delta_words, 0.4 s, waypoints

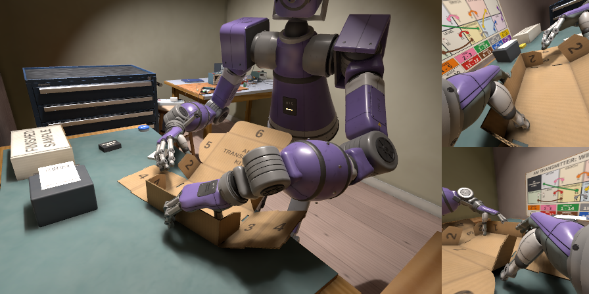R -94 356 660, 43 66 -62, -47 -42 -78, 96, tips 15 -12 123, 21 106 124, 4 107 125, -12 107 121. L -38 383 458, -12 96 25, 98 15 -9, 88, tips 16 5 125, 20 -98 126, 4 -97 125, -12 -94 122. Base. Camera 419, 2 41 91, 100 -5 0

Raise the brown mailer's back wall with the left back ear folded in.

R right 11 up 14 near 24 tipnear 11 ccw 3 tipright 7t500499500i500500500m500501500r500500500 L right 2 down 14 away 2 tipaway 1 tipleft 1 close 3t499497500i500500500m500499500r500500500 B500500500
